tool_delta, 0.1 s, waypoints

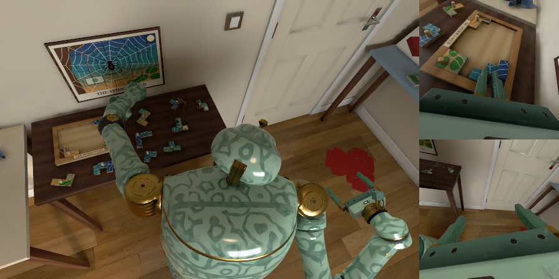R 563 785 316, -18 43 88, 84 -40 37, 110. L -394 990 672, -66 63 -41, -53 0 85, 11. Base. Camera 1035, 8 85 52, 100 -9 0

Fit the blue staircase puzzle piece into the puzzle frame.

R501500500500500500500 L497501501500500501489 B500500500
